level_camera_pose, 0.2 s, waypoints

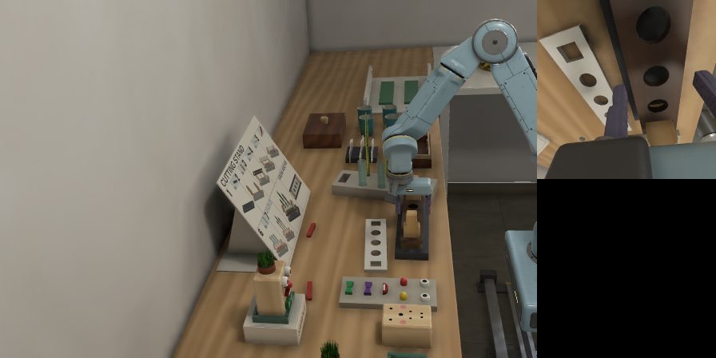R 259 882 1456, 0 100 1, 98 0 -22, 65. Camera 959, -5 46 89, 99 11 0
R565721614500600501598500478065

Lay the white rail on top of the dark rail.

R558715611500600501598500480065
